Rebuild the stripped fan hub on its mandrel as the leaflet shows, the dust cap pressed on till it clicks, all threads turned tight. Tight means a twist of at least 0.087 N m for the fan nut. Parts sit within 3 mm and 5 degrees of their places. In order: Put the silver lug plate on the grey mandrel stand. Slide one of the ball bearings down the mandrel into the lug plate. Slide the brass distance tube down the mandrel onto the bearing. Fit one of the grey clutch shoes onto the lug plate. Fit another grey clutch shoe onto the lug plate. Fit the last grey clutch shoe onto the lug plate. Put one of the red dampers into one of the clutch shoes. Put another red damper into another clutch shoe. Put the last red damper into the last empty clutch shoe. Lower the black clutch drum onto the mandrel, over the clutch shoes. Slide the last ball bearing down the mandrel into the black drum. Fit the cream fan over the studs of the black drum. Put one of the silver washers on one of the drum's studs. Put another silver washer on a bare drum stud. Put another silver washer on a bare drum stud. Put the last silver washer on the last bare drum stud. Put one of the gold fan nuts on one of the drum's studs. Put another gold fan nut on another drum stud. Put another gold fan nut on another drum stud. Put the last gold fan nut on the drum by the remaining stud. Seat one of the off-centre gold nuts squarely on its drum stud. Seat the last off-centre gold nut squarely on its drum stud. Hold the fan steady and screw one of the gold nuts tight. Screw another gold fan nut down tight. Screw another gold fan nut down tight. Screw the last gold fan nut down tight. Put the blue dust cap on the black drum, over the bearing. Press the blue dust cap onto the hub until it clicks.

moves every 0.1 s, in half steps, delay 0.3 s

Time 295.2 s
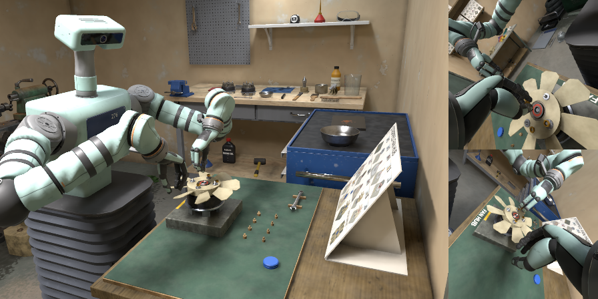C520 R465602464500600500568500574016t512525605i520554606m505554605e392582410 L479606505502600500556499583000t514467604i521454605m505455605e489598585

L496504502
hold
hold
L498502503
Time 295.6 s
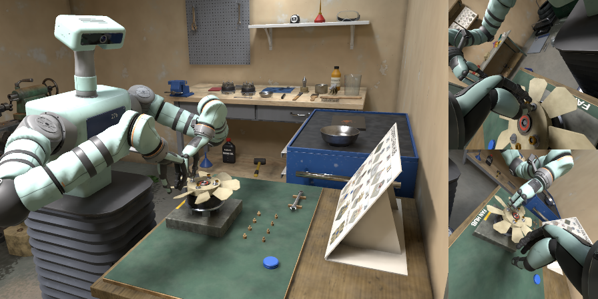C520 R465602464500600500568500574016t512525605i520554606m505554605e392582410 L473611507501600500561500579000t513468604i520454605m505455605e487604586

L497506505
L498506503
L499506502
L499506502
L498504503
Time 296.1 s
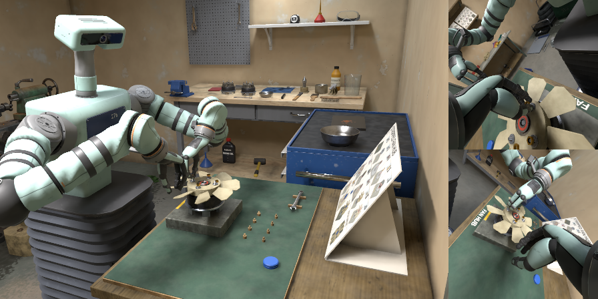C520 R465602464500600500568500574016t512525605i520554606m505554605e392582410 L473612507500600500561500579000t513468604i520454605m505455605e487604586

hold
hold
Lt501492498i500501500
Lt501498500i501498501m500498501
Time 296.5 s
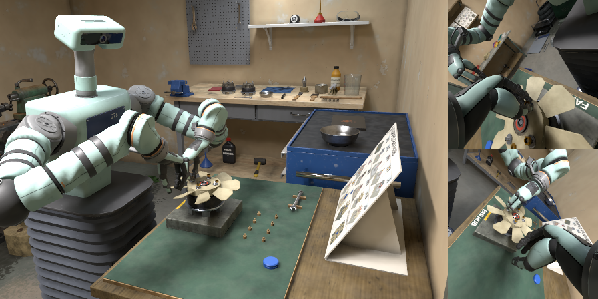C520 R465602464500600500568500574016t512525605i520554606m505554605e392582410 L473613507500600500561500579000t513468604i520454605m505456604e486605586

Lt501499500i501498501m500497502
Lm500498502
L497498501t501497499i500500501m500499501
Lt501496499i500501500
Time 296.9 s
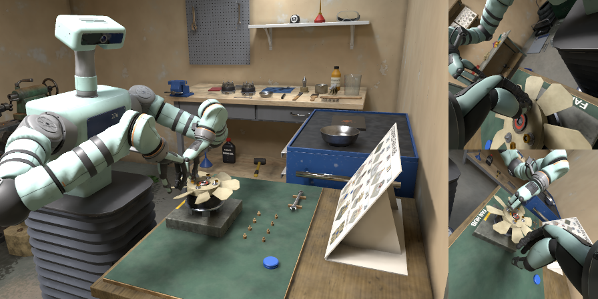C520 R465602464500600500568500574016t512525605i520554606m505554605e392582410 L473613507500600500561500579000t513464603i519459604m505460602e486606587

Lt501494498i499502499
Lm501500500
hold
L497498501t501497499i500499500m500498501
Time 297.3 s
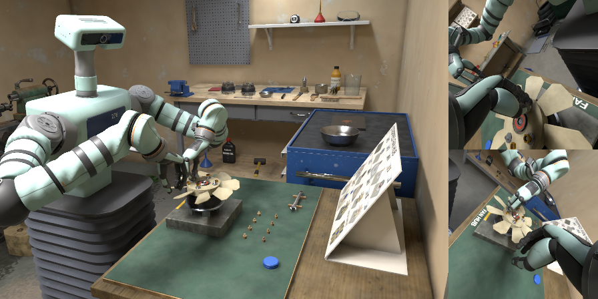C520 R465602464500600500568500574016t512525605i520554606m505554605e392582410 L473613507500600500561500579000t513464603i519459605m505460603e486605587

Lt500504501i501494501m500492502
Lt499511501i501490501m500487503
Lt499512501i501489501m500486503
Li501490501m501485504
Lt500503501i500495501m501492502
Li500499500
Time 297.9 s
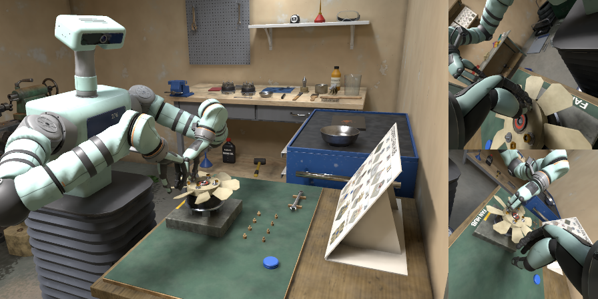C520 R465602464500600500568500574016t512525605i520554606m505554605e392582410 L473613507500600500561500580000t513467603i520454605m505458602e486605587

Lm500501500
L499490502
L499480502m500502499
L499476502
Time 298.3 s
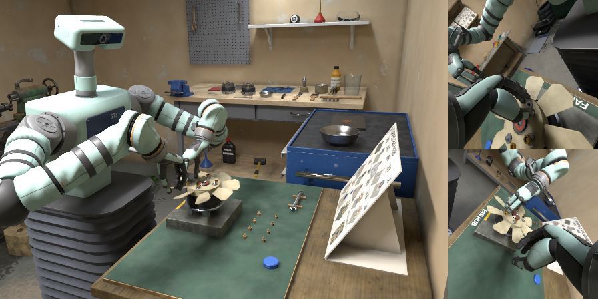C520 R465602464500600500568500574016t512525605i520554606m505554605e392582410 L473614507500600500561500579018t512475605i520445606m506444606e486606587

L498474503
L498478503
L499488502
hold
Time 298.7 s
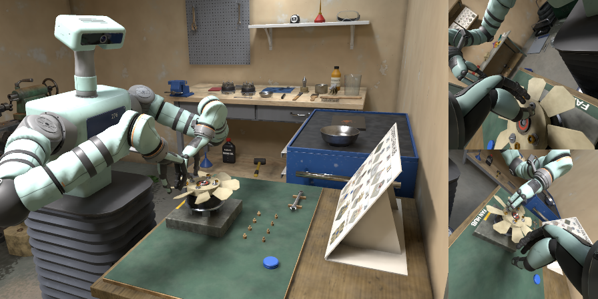C520 R465602464500600500568500574016t512525605i520554606m505554605e392582410 L473611507500600500561500579016t513475605i520446605m506446605e488603586

hold
hold
hold
Rt500499500i500501500
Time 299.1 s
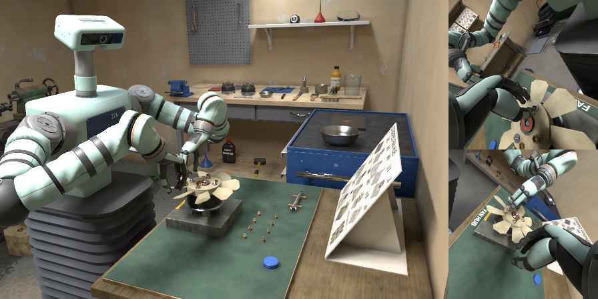C520 R465602464500600500568500574016t512525605i520554606m505554605e392582410 L473608507500600500561500579016t513475605i520446605m506446605e488601586

Rt500493501i499508501m500494496
Rt500481502i498520502m499485483
Rt500471500i494529499m500483468
Rt501471497i495526497m501489466
Ri495516496
Rm500499490
Rt500496499m500500496
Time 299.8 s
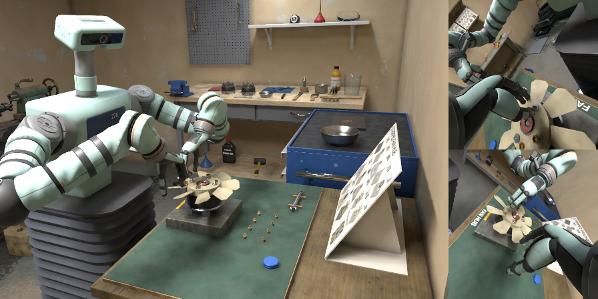C520 R465602464500600500568500574041t512504607i517578607m505537581e392582410 L473608507500600500561500579016t513475605i520446605m506446605e488601586

Ri499501500m500501496
hold
hold
hold
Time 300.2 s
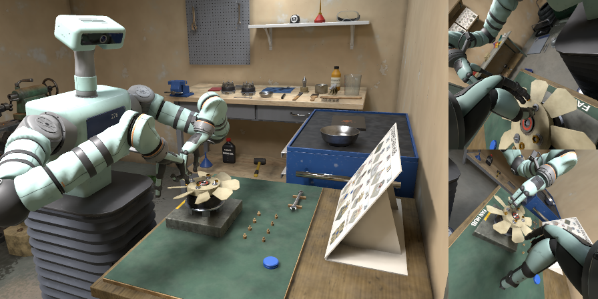C520 R465602464500600500568500574060t513490603i513588604m505536565e392582410 L473608507500600500561500579016t513475605i520446605m506446605e488601586

R506496513500492500500t500508500i500495501 L510492518500492500500
R513498524500482500500t500511497i500490499 L520486536500484500500
R519498535500472500500t500513493i500489495 L533482553499476502500e503496553
R523498542500466500500t500513488i500488488 L541478563499470502500e500494566
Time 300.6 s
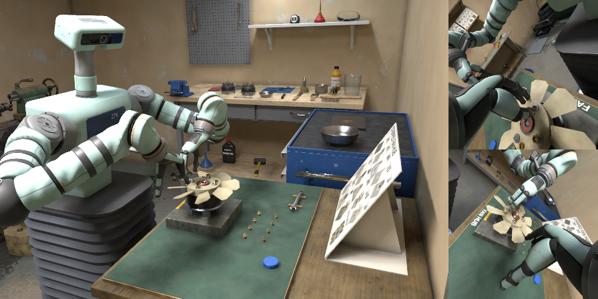C520 R466602464500600500567500574060t513490603i513589604m505537562e392582410 L473608507500600500560500580016t513475605i520446605m506446605e488601586

R525496543500466500500t500512489i500489488 L544476567500468500500e499486570
R523496542498466499500t500511493i500490492 L544478567501468498500e497484571
R523498542498464499500t501510497i501490497 L544478567501468498500e493484569
R524498541500464500500t501510499i501490499 L544476567500468500500e490482566
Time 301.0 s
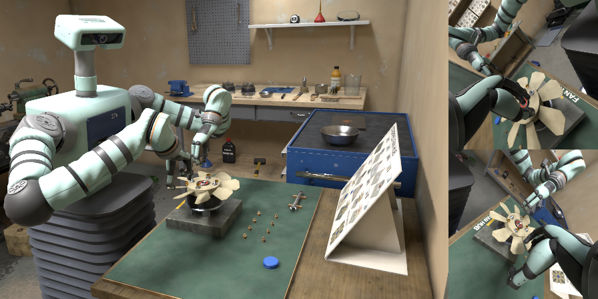C520 R470602472500600500549500587035t513507595i513572597m505537562e402584413 L481604519500600500543501590016t513475605i520446605m506446605e489600598

R524498541500466500500t500505500i500498500 L545478565502468501500e486482564
R523498542500466500500t500501499i500499499m500500499 L540484562502470501500e484484556
R523498542500466500500t500498500i501496500m501500500 L528502546500478500500
R524498541501466498500t500499500m500500501 L517518529501486498500
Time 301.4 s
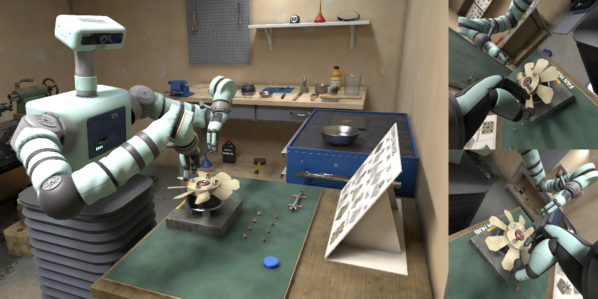C520 R476603481500600500523500597017t514519591i514560592m505537562e415585420 L492599534500600499519501598016t513475605i520446605m506446605e487596614

R524498538499466497500t500503500m500500501 L509516512
R523498540498466499500t501504500i500498500 L499506502
R524498541500466500500t501502500 L497500498500500500500
R523498540501464498500t500502499i500497499m500500499
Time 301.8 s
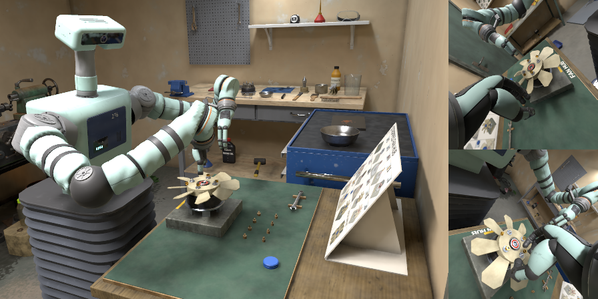C520 R482603490500600500496500600015t514519591i515557591m505537563e427584430 L498601543500600500504500600016t513475605i520446605m506446605e483595624

R523502540501464498500t500501500i500499500
R521510539498468499500i500499500
R516524528498478499500t500504499i500496499m500500498
R508536517501486498500t500501500i500501500m500500501
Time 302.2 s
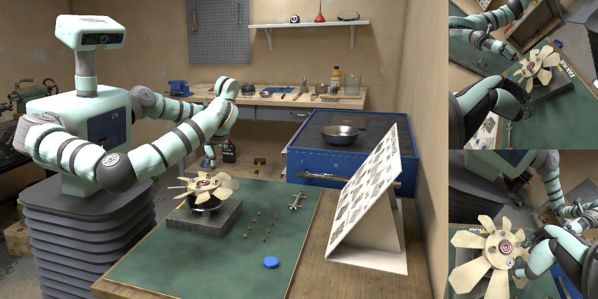C520 R488603499500600500469499595011t514522590i515555591m505537562e437581441 L498602543500600500504500600016t513475605i520446605m506446605e483596625

R501526506m500500501
R498510499499498497500
hold
hold
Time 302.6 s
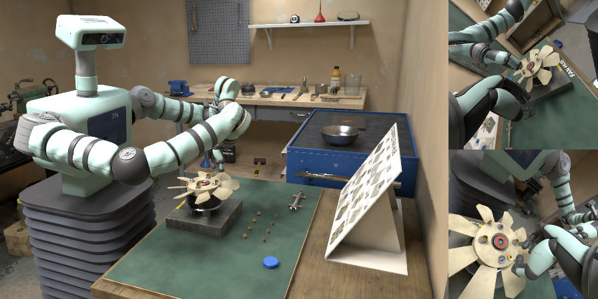C520 R492610505499600500454499589008t514524590i515554591m505537562e443582452 L498602543500600500504500600016t513475605i520446605m506446605e483596625

hold
hold
hold
R494496494 L498498496
hold
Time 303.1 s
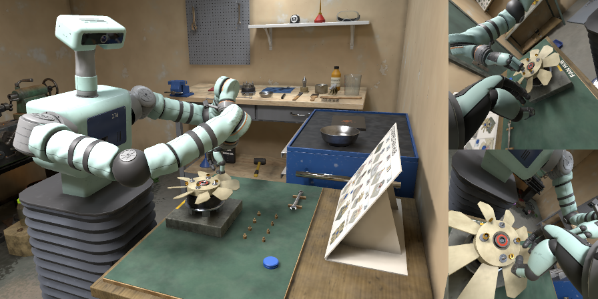C520 R492610505500600500454500589010t514524590i515555591m505537562e443583452 L498602543500600500504500600016t513475605i520446605m506446605e483596625

hold
L497496498
hold
R497500501
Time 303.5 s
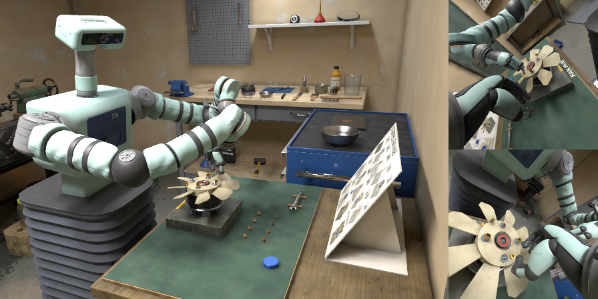C520 R491610504501600500454500589010t514524590i515555591m505537562e443583451 L498602542500600500504500600016t513475605i520446605m506446605e483596624

R497516501
R496532500
R496530500502500501500
R496522500
R497510501
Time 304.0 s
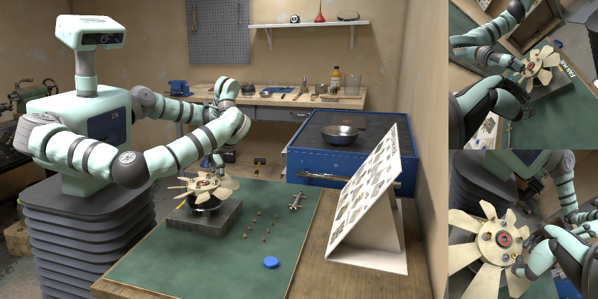C520 R491613505500600500454500589010t514524590i515555591m505537562e443584452 L498602542500600500504500600016t513475605i520446605m506446605e483596624

R497502501
R496500500
Ri500500501
hold
